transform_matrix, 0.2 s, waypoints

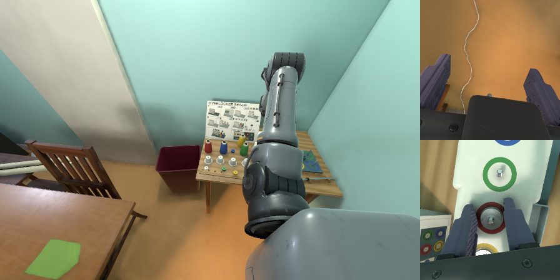R -196 -787 197, -39 -11 -91, -28 96 0, 35. L 463 -7 9, 0 0 -100, 0 -100 0, 94. Base. Head -86 44. Camera 166 -82 799, 5 -72 -69, -100 -7 0
right matrix: -0.876 -0.284 -0.391 -0.196 -0.259 0.959 -0.115 -0.787 0.407 0.001 -0.913 0.197; gripper: 0.035
left matrix: 1.000 0.000 0.000 0.463 0.000 -1.000 0.000 -0.007 0.000 0.000 -1.000 0.009; gripper: 0.094
base: 0.000 0.000 0.000
head: -1.501 0.765

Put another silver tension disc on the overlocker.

right matrix: -0.875 -0.284 -0.391 -0.194 -0.260 0.959 -0.115 -0.786 0.408 0.001 -0.913 0.216
